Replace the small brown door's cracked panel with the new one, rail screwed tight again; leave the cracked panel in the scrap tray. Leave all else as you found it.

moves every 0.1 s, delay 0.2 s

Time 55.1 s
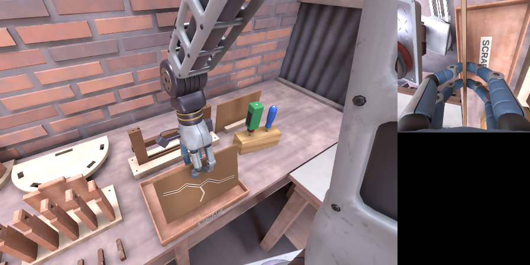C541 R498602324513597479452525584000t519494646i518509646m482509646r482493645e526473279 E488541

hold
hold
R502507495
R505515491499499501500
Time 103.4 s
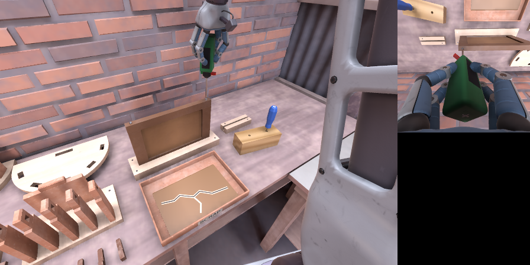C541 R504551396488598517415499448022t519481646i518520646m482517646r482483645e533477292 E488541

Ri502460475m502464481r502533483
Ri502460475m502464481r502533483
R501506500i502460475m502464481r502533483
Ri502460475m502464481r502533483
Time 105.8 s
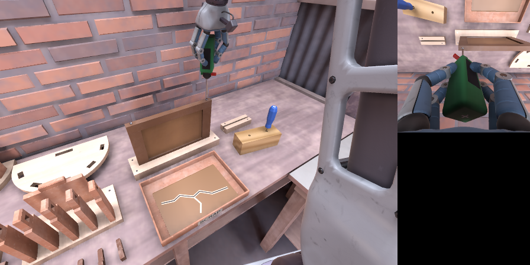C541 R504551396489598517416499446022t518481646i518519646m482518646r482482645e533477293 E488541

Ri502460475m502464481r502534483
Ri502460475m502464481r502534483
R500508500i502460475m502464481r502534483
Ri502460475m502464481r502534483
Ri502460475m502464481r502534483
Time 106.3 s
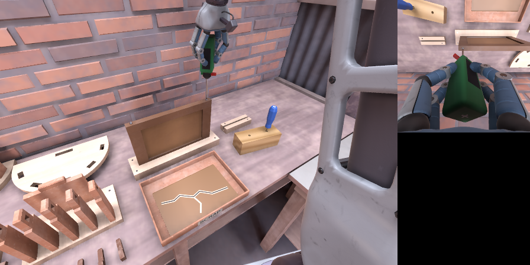C541 R504551396489598517416499447022t518481646i518519646m482517646r482482646e533477293 E488541

Ri502460475m502464481r502534483
Ri502460475m502464481r502534483
Ri502460475m502464481r502534483
Rt499526487i502460475m502464481r502534483
Ri502460475m502464481r502534483
Ri502460475m502464481r502534483
Ri502460475m502464481r502534483
Ri502460475m502464481r502534483
Ri502460475m502464481r502534483
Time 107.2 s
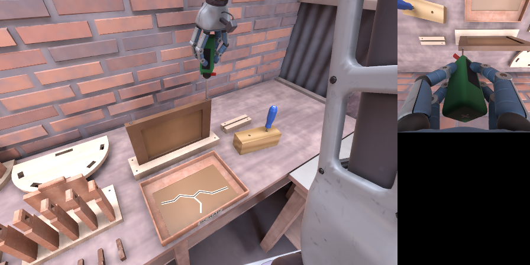C541 R504551396488598517415499447023t518481646i518519646m482517646r482482646e533477293 E488541

Ri502460475m502464481r502534483
Ri502460475m502464481r502534483
Ri502460475m502464481r502534483
Ri502460475m502464481r502534483
Ri502460475m502464481r502534483
Ri502460475m502464481r502534483
Ri502460475m502464481r502534483
R500507501499499500500i502460475m502464481r502534483
R501503501499495500500i502460475m502464481r502534483
R502499501500492501500i502460475m502465481r502534483
R501495500500492501500i502460475m502465481r502534482
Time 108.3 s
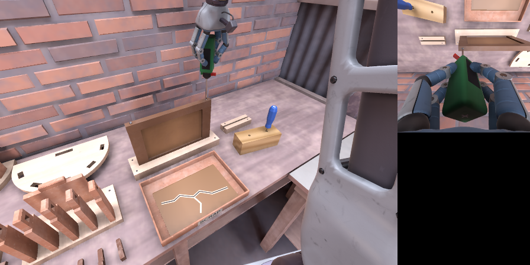C541 R504551396488598517416499446023t518481646i518519646m482517646r482483645e533477293 E488541

R501490499500494500500i502460475m502465481r502534482
R503487499500499499500i502460475m502465481r502534482
R509489499499504500500i502460475m502465481r502534482
R519498497499509500500i502460475m502465481r502534482
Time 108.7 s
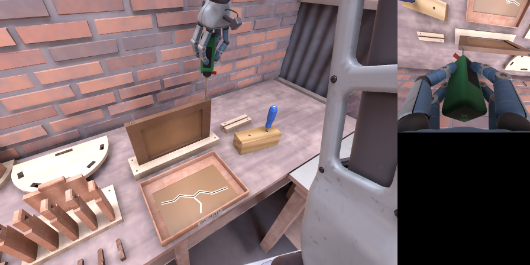C541 R505550396486598516422498438023t519481646i518519646m482517646r482482646e534477293 E488541

R530509495499514500500i502460475m502465481r502534482
R538519494499521499500i502460475m502465481r502534482
R541525494498527499500i502460475m502465481r502534482
R540527493499529499500i502460475m502465481r502534482
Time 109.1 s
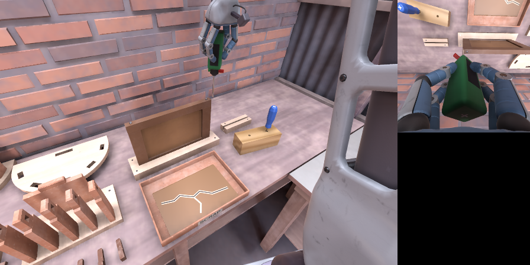C541 R513549395488598516415498448023t519481646i518519646m482517646r482482646e536476291 E488541

R538527493500529499500i502460475m502465481r502534482
R536528494500529499500i502460475m502465481r502534482
R535530495500529500500i502460475m502465481r502534482
R536533494501529500500i502460475m502465481r502534482
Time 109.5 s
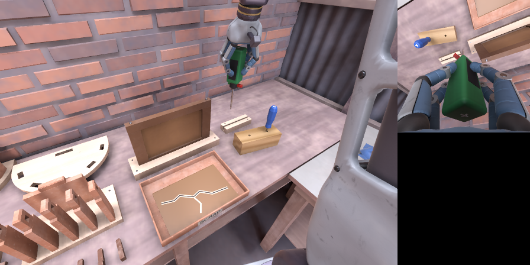C541 R530560392496598518401499486023t519481646i518519646m482517646r482482646e539475288 E488541

R535535494502527499500i502460475m502465481r502534482
R529535495502523499500i502460474m502465481r502534482
R521532497502517500500i502460474m502465481r502534482
R511526498501509500500i502460475m502465481r502534482
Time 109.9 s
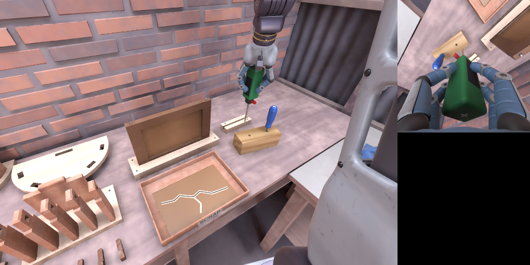C541 R545575390504598519404499528023t519481646i518519646m482517646r482482646e542476290 E488541

R504519499i502460475m502465481r502534482
R500509500i502460475m502465481r502534482
Ri502460475m502465481r502534482
Ri502460474m502465481r502534482
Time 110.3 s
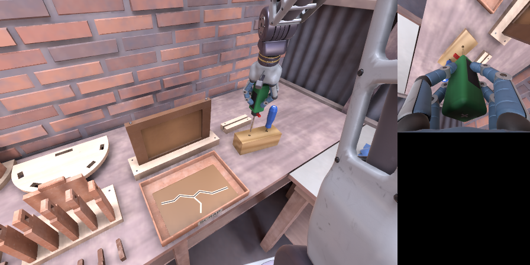C541 R551586389507598519410498543023t519481646i518519646m482517646r482482646e543477294 E488541

Ri502460474m502465481r502534482
R500500499i502460475m502465481r502534482
R500504499i502460475m502465481r502534482
R499508499i502460475m502465481r502534482
R499509500i502460474m502465481r502534482
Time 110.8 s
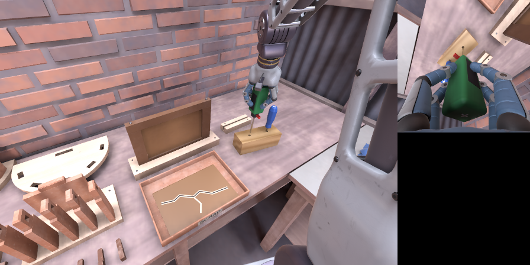C541 R551587389508598520409499542023t519481646i518519646m482517646r482482646e543477294 E488541

R500509500i502460474m502465481r502534482
R500509500i502460475m502465481r502534482
R500510500i502460475m502465481r502534482
R500511500i502460475m502465481r502534482
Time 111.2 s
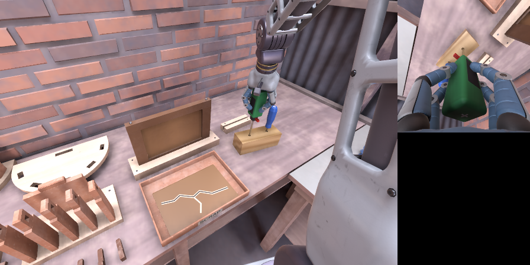C541 R551592389508598519409499542023t519481646i518519646m482517646r482482646e543478296 E488541

R500510500i502460474m502465481r502534482
R500506499i502460474m502465481r502534482
Ri502460475m502465481r502534482
Ri502460475m502465481r502534482
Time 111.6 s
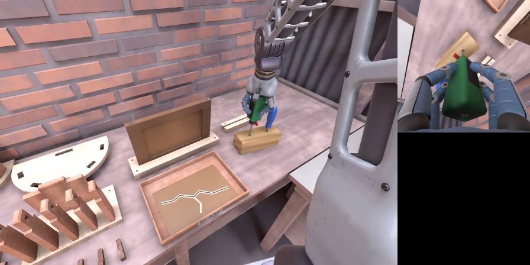C541 R551596389508598519409499542023t519481646i518519646m482517646r482482646e544479299 E488541

Ri502460475m502465481r502534482
R500501500i502460474m502465481r502534482
R499509500i502460474m502465481r502534482
R499516500500500499500i502460475m502465482r502534482
R499519500i502460474m502465481r502534482
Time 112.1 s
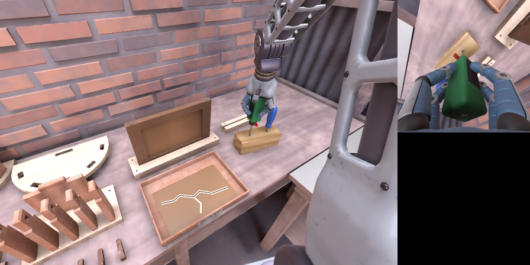C541 R551597389508598520409499542023t519481646i518519646m482517646r482482646e544479299 E488541

R499516501i502460475m502465481r502534482
R500512500i502460475m502465481r502534482
R500508500t499518493i501472486m502476490r502524490
R500505499t500504499i500493498m500494499r500506499
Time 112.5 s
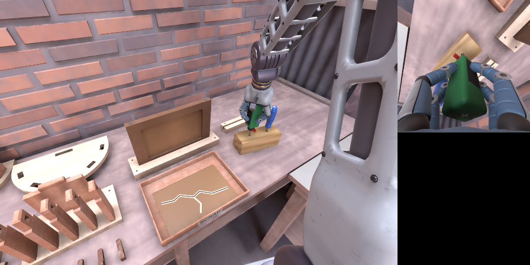C541 R551605389509598520409499542022t519481646i518519646m482517646r482482646e543481303 E488541

Rt500499500i500501500m500500501r500500501
R500501499m500501500r500499500
Rt500500499
Rt500500499i500500499m500501499r500500499
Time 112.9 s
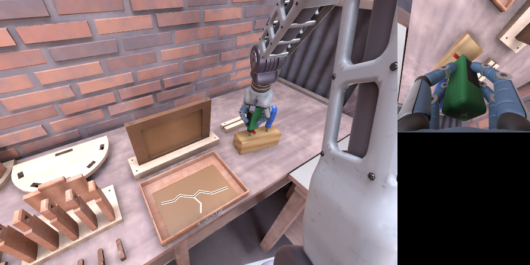C541 R551606389509598520409499542026t519479646i518521646m482519647r482480647e543482304 E488541

Rt499497500i500503500m500503500r500497500
Rt499492500i500509500m500510500r500491500
Rt499488500i500514500m500515500r500486500
Ri500509500m500510500r500486500
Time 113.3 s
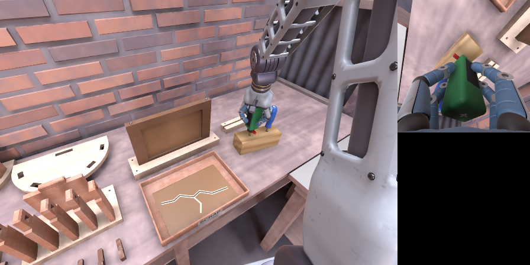C541 R551607389509598520409499542030t519476646i518523646m482521646r482479646e543482304 E488541

Rt500497500i500504500r500494500
Rr500500501
Rt500502501i500499501
R500497500r500502500
R500488500
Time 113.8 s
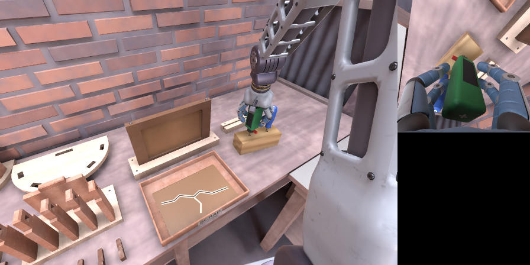C541 R551607389508598519409499542050t518467646i518533646m482532646r482467647e543482305 E488541

R500477500
R500466500
R500460499
R501458497
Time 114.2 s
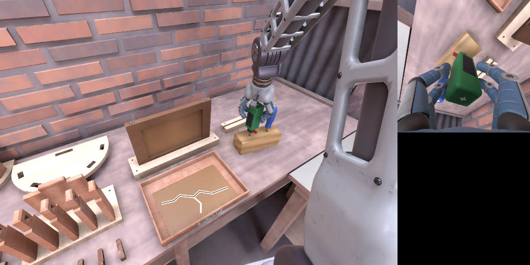C541 R551600389508598520409499542048t518468647i518532647m482532646r482468646e543481302 E488541

R504459493
R509459485
R514462477
R516467474
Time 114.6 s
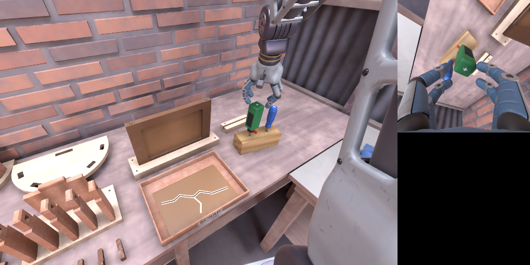C541 R552582387508598520409499542048t518468647i518532647m482532646r482468646e543476292 E488541

R515474475
R511481480
R508488486
R504495493
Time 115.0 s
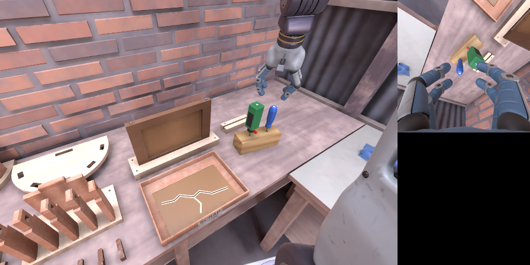C541 R558569376508598520409499542048t518468647i518532647m482532646r482468646e544472277 E488541

hold
R500500500
hold
hold
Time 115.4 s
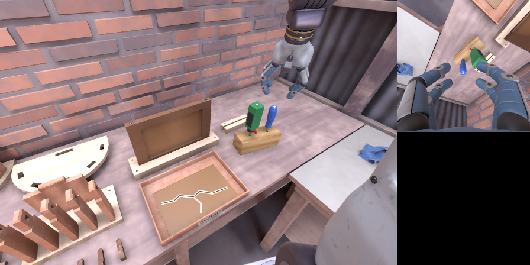C541 R560567374508598520409499542048t518468647i518532647m482532646r482468646e544471273 E488541

hold
hold
hold
hold
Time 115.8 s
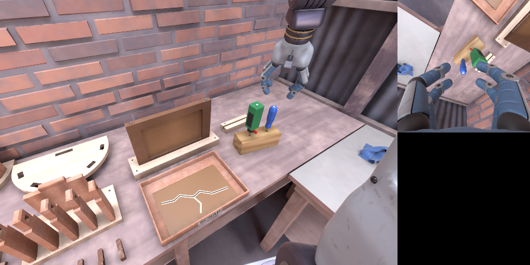C541 R560567374508598520409499542048t518468647i518532647m482532646r482468646e544471273 E488541

hold
hold
hold
hold
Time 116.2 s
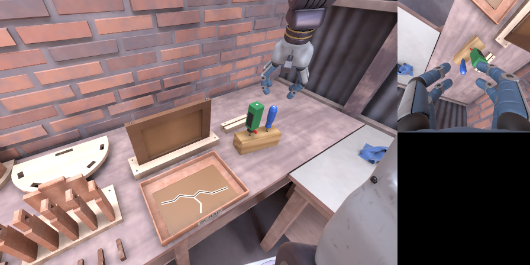C541 R560567374508598520409499542048t518468647i518532647m482532646r482468646e544471273 E488541

done
